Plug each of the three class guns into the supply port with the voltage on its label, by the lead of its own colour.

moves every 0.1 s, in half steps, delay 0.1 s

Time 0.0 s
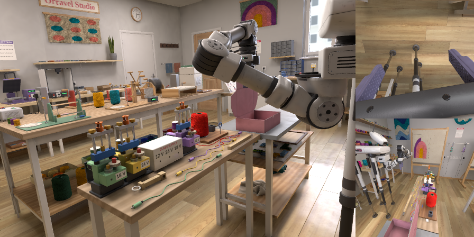C513 R577530508501600500546500589110e526499438

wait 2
R503504499500496494500
R509508497500488487500e496504486
R517512493499480477500e493508477
R523512493498470468500e490512467
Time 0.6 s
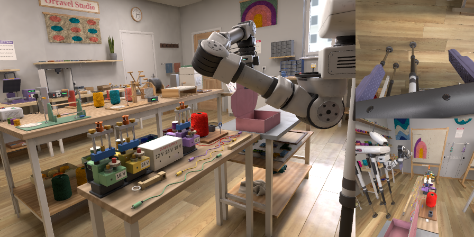C513 R578531508507600500540497591110e526500436

R530512493495462456500e488520458
R533506494492452447500e487524449
R537494497491442438500e486528439
R535480503487434430500e488532429
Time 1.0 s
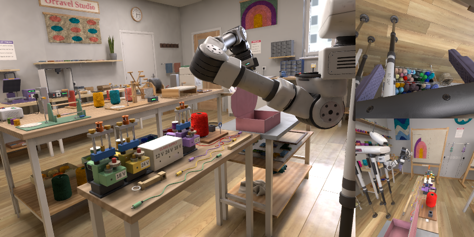C513 R584533507538592502510493599110e523503428

R528464511481426422500e492536422
R514444521474418412500e496540415
R490424530469410401500e502544406
R458412539465408394500e508546399
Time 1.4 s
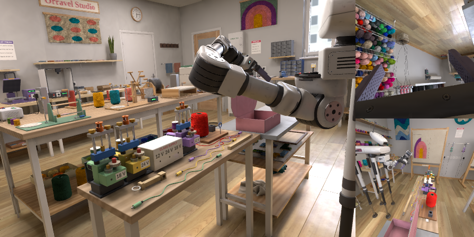C513 R589524510577560523458519589110e522509413

R419406541460408384500e517546396
R376408539459410375500e524552394
R336420526459412369500e533556393
R300442508461416361500e543554396
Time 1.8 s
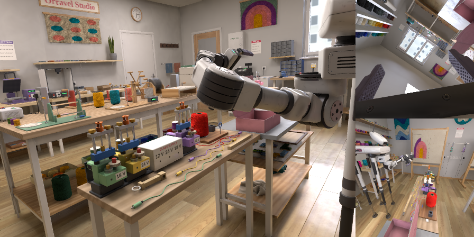C513 R569505518574505567457580541110e525519392

R277474481466422354500e552552399
R266510455471428351500e559550404
R269546426479434352500e563554411
R290578403487438355500e567554419
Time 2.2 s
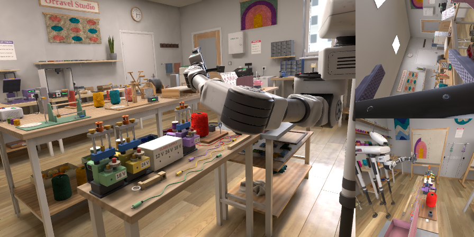C513 R523503513515477596541590515110e535529371

R318606388493442361500
R355624379499446367500
R391634376505450377500
R427634381507456389500e566542452
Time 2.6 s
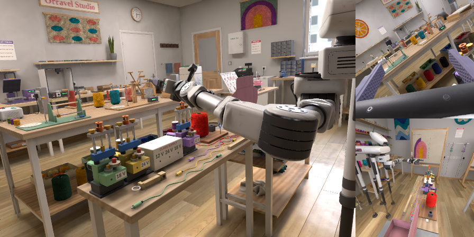C513 R488525490460495592589520540110e549538356

R457626393510462400500e561540461
R479614409510466413500e555532468
R498596423507472427500e545522479
R507578439507478439500
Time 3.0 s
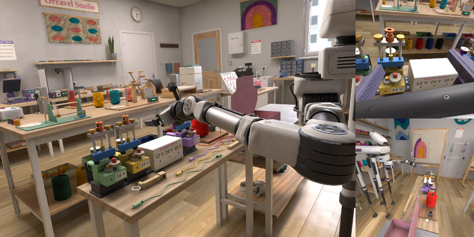C513 R480550469444524579568460561110e562546347

R511558455506484456500
R509538472504488470500
R504520487501494484500
R501508496
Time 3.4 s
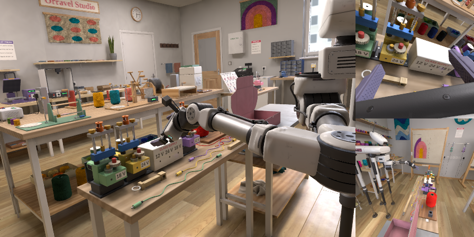C513 R483561460445538574547441565110e569548344

hold
hold
R501504504496494494460
R501512509494488487460
